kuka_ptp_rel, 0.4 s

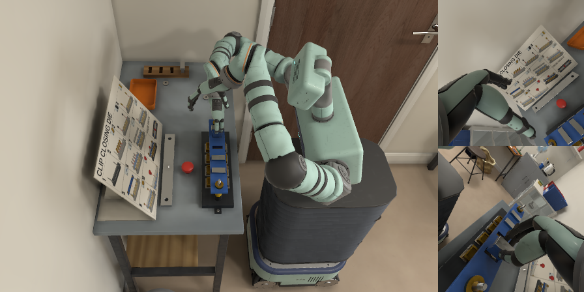R joints 86 64 -43 123 131 -85 14, 423 -74 149, 0 0 -100, 2 100 0, 15, tips 13 25 104, 21 52 106, 6 53 105. L joints 152 57 -79 97 143 -118 113, 465 53 391, 0 0 -100, -100 0 0, 81, tips 13 10 103, 18 -89 104, 3 -90 105. Torso joints 126. Base. Camera 511 822 1195, -7 -61 -79, -100 4 5

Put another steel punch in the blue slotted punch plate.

R: PTP_REL {A1 -1.39, A2 0.14, A3 -0.12, A4 0.66, A5 -1.64, A6 0.75, A7 -0.40}
R: GRIP(0.6)
